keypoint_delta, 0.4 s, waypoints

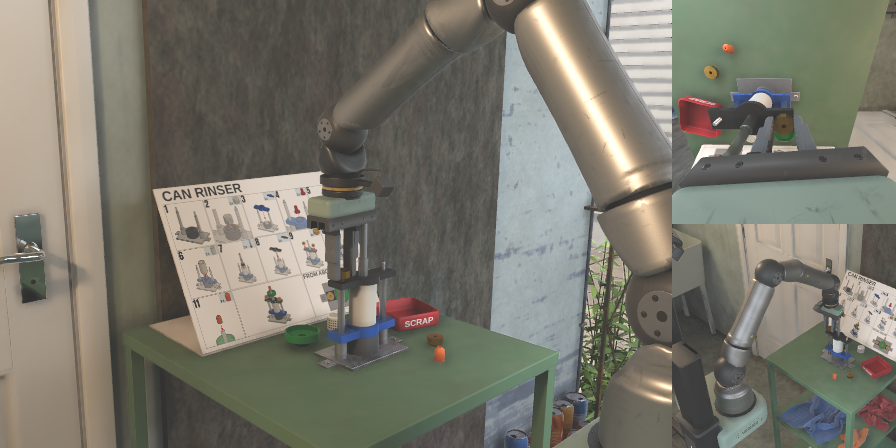R 11 296 1059, 0 100 0, -67 0 -74, 27. Camera 450, 0 20 98, 100 -1 0

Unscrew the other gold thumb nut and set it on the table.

R500498501463500485533500515
